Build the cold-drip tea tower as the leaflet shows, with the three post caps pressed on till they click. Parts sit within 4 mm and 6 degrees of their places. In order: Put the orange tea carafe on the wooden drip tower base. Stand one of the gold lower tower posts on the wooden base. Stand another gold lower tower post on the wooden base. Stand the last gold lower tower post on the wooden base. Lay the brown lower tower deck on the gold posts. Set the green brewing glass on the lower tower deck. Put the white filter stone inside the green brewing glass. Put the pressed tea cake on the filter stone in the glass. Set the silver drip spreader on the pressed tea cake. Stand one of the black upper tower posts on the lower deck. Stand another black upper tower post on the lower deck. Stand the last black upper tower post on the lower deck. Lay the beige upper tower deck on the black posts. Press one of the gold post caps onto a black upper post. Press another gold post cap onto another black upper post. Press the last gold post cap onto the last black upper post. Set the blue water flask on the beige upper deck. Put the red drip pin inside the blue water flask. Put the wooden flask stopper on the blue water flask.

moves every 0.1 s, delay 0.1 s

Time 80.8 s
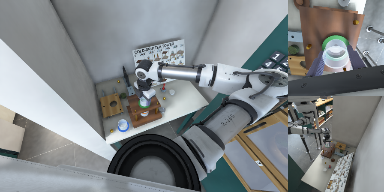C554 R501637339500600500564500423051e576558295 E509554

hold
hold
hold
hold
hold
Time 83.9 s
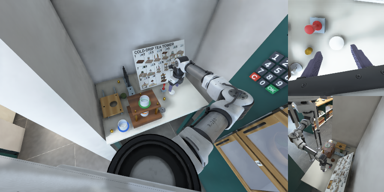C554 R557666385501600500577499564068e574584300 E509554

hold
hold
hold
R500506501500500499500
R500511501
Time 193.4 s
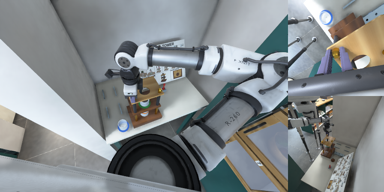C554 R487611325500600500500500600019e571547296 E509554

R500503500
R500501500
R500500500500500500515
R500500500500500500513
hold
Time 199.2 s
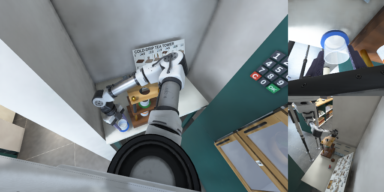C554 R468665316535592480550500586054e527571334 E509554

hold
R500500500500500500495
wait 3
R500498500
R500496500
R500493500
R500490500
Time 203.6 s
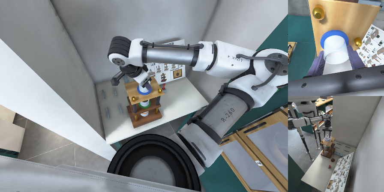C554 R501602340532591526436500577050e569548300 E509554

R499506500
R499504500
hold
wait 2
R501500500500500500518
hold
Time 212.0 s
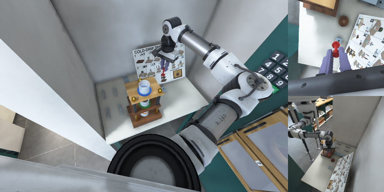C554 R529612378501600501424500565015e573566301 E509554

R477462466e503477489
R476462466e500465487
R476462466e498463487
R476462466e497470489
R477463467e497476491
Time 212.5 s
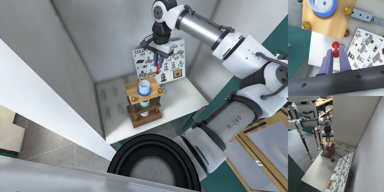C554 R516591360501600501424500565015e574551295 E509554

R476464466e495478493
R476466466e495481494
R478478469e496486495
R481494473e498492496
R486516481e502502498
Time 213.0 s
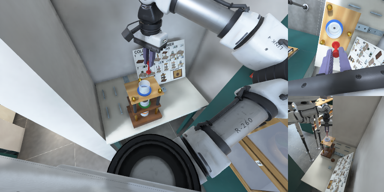C554 R504576343500600501424500565015e572541290 E509554

R491533488e505512501
R495544494e507519503
R497547498e506520504
R499537500e504515503
R499523501
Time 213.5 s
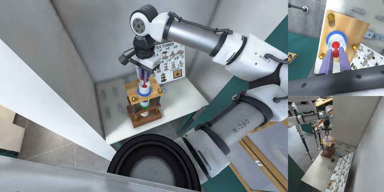C554 R500595339500600500424500565015e574546290 E509554

R500510501
hold
R500500500
hold
R500500500
R500503500
R500506501
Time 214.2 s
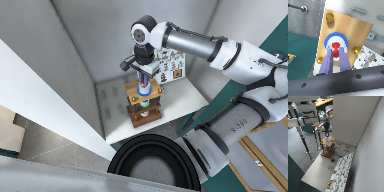C554 R500599339500600500424500565015e575549291 E509554

R500507501
R500507500
R500509499
R500510500
R500509500
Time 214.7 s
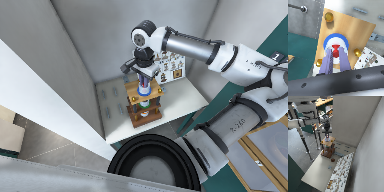C554 R500603339500600500424500565015e576551292 E509554

R500506500
hold
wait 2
R500500500500500500515
R500500500500500500506
hold
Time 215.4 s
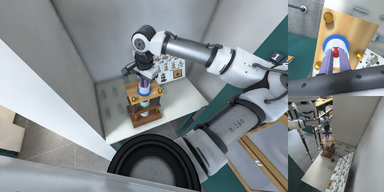C554 R500606339500600500424500565015e576553292 E509554

hold
R500500500500500500495
hold
hold
hold
R500496500
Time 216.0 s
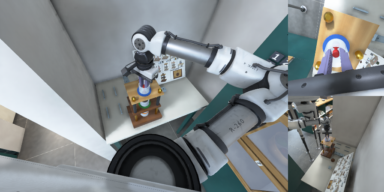C554 R500606339500600500424500565019e576553292 E509554

R500491500e498492498
R500484500
R501478501500500500525
R503475506
R505478514
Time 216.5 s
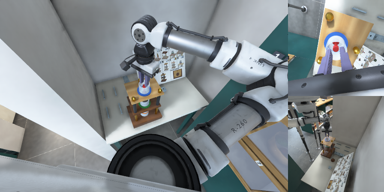C554 R500598339500600500424500565019e575549291 E509554

R508490527499499500500e494498509
R511503539498498501500e493504514
R513515545497498502500e493513518
R514522546497497502500e493519520
R514526545498497502500e491520521
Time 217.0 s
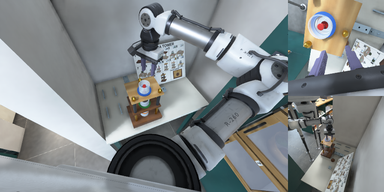C554 R506597357498600497422500563044e572550297 E509554

R513529544498497502500e490521521
R511534540497496502500e489523521
R510540535497496502500e489524519
R508546526498497502500e491526516
R506551518498497502500e494527511
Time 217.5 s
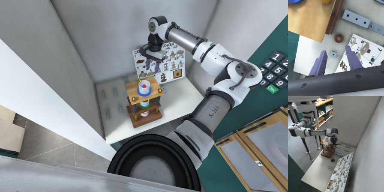C554 R513615377494599491418501558044e566562308 E509554

R503553509498497502500e496528508
R501555503497497502500e498530504
R500555500497497502500
R499555500497497502500
R500552500498497502500e495527503
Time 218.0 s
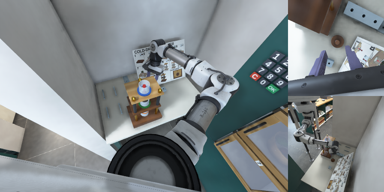C554 R514643380491598485415501553044e564577312 E509554

R500548499499498501500e495523502
R500536499e497517500
R500523500
R500510500
hold
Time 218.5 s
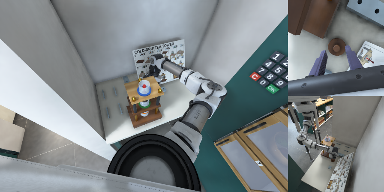C554 R514663380491598483414501551044e562588313 E509554

R500500500
hold
R500501500
R500504500
R500508500
R500513500
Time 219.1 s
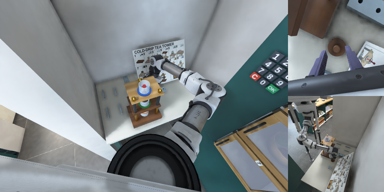C554 R514664380491598483414501551044e562589313 E509554

R500517500
R500518500
R500515500
R500510500
R500507500
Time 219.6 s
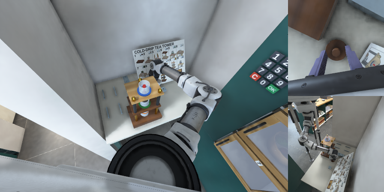C554 R514672380491598483414501551044e560594313 E509554

hold
hold
R500500500500500501495
hold
R500500500500500500500
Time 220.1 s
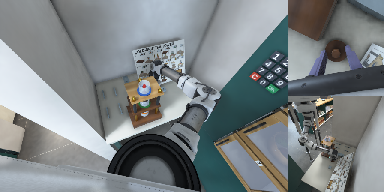C554 R514673380490598483414500551044e560595313 E509554

hold
R500500500500500500495
R500500500500500500495
R500500501500500500495
R500500501500500500495
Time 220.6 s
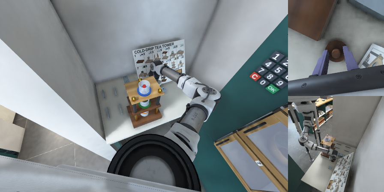C554 R514673380490598483414500551032e560595313 E509554

R500500500500500500495
R500500500500500500495
R500500500500500500495e500496501
R500500500500500500495
R500500500500500500495
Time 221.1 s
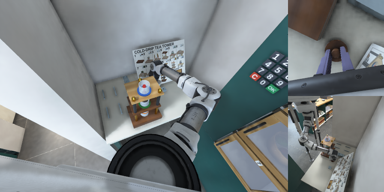C554 R514673380490598483414500551020e560595313 E509554

R500500499500500500495
hold
R500500500500500500495
hold
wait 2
R500498500
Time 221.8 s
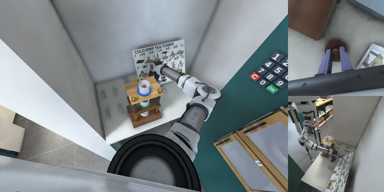C554 R514673380490598483414500551019e560594313 E509554

R500496500
R500493500
R500490500
R500481500
R500470500
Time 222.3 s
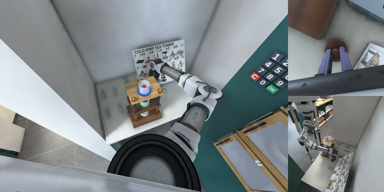C554 R514670380490598483414500551019e561593313 E509554

R500457500e506477499
R500449500e506472499
R500445500e504471500
R499444500
R500444500
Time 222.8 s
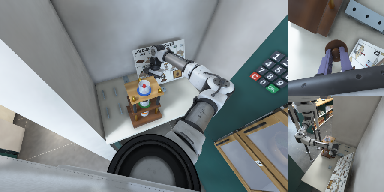C554 R514645380490598483414500551019e563582312 E509554

R500445499e499471501
R500445498e498469501
R499445497e498470499
R497446491e500472496
R495449483
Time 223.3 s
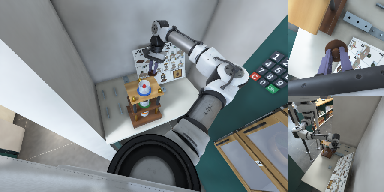C554 R513615379490598483414500551019e563566312 E509554

R492454473
R489460465e510478483
R488468458
R487473453
R486478451499500500500e512487479
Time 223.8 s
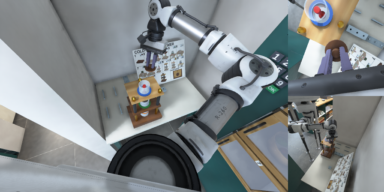C554 R508594362490598484414500551019e568555305 E509554

R485482451e511486479
R486491456e510492482
R489502463e509499486
R493511477499500500500
R496514490
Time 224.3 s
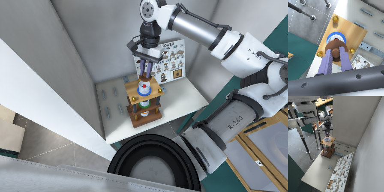C554 R500589340490598483414500551019e573550294 E509554

R499510497
R500504499
R500501500
hold
hold
hold
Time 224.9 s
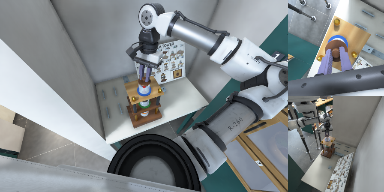C554 R500592339490598483414500551019e574552294 E509554

R500503500
R499506500
R499506501
R500505501
R500505500
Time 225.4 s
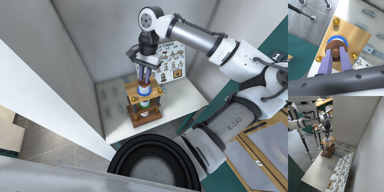C554 R500594339490598483414500551019e575553294 E509554

R500505500
R500504500
R500503500
hold
hold
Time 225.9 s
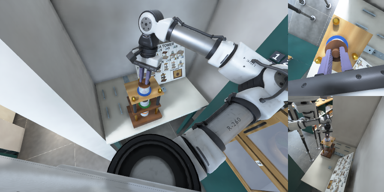C554 R500597339490598483414500551019e575554294 E509554

hold
R500500500500500501515
hold
hold
hold
hold
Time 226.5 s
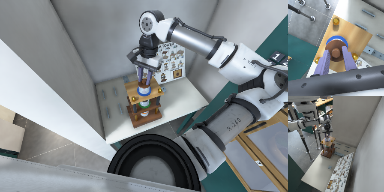C554 R500597339489598483414499551034e575555294 E509554

hold
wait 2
R500494500
R501486499e499490497
R502473496e498483495
R504463493e498481493
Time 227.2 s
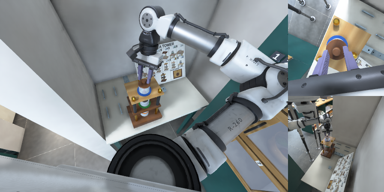C554 R500593338489598483414499551034e575553294 E509554

R506458489e499482490
R507460487e500483488
R506470489
R504482492
R502493497
